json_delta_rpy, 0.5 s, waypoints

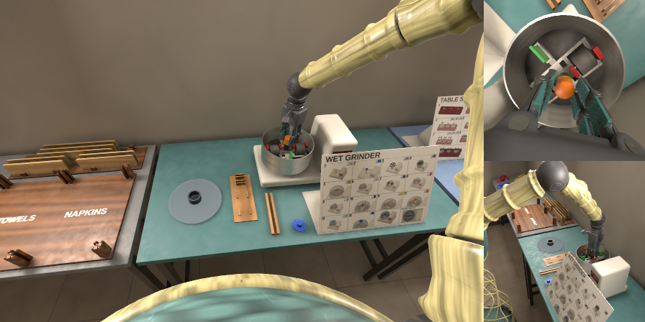R 793 -282 1034, 0 1 -100, 84 54 0, 38. Base. Camera 130 -11 1616, 68 -8 -72, -12 -99 0

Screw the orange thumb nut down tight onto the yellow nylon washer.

{"arm": {"rotation": {"roll": 0.4, "pitch": -0.2, "yaw": 31.1}}, "base": {"forward": 0.2, "left": 0.0, "turn_left": 0.0}}
